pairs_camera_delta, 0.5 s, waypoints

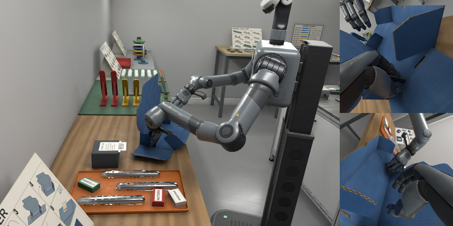R 22 -9 1599, -62 74 27, -25 14 -96, 38, tips 17 19 123, 26 74 124, 6 74 124, -15 75 121. L -85 149 1421, -34 83 45, -30 35 -89, 0, tips 18 -39 123, 24 -52 124, 6 -53 123, -13 -52 121. Base. Camera 693, 5 -93 -37

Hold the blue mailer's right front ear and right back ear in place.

R: position x=+28 y=+2 z=+43 rotation rx=+3.8 ry=-13.0 rz=+15.7 thumb thumb_x=+0 thumb_y=+1 thumb_z=+0 index index_x=+0 index_y=-1 index_z=+0 middle middle_x=+0 middle_y=+0 middle_z=+0 ring ring_x=+0 ring_y=+0 ring_z=+0 | L: position x=-3 y=+8 z=+1 rotation rx=-0.3 ry=-0.1 rz=-0.6 grip=+1 thumb thumb_x=+5 thumb_y=-21 thumb_z=-9 index index_x=-1 index_y=+12 index_z=-6 middle middle_x=+0 middle_y=+4 middle_z=-2 ring ring_x=+0 ring_y=+4 ring_z=-2 | base forward=+0 left=+0 turn_left=+0.0
